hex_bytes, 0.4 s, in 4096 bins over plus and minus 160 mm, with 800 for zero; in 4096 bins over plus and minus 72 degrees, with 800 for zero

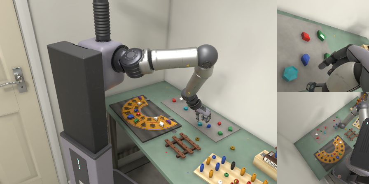R 361 702 947, 4 99 15, 96 1 -27, 19, tips 12 18 104, 13 61 105, 5 36 62, -8 34 55. Base. Camera 1527, 1 49 87, 100 -1 0

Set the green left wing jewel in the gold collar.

90BD038827F88697FCC4A800800800800800800800800800800800800800800800
